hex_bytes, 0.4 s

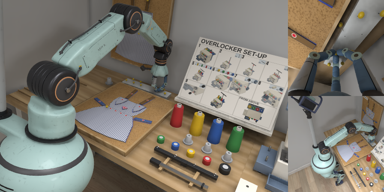R 132 648 1240, 0 100 0, 52 0 85, 4, tips 0 -10 145, 9 5 146, -8 5 145. Base. Camera 668, 5 49 87, 100 -9 0

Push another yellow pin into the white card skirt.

801801723800800800FA9800800800800800800800800800800800800
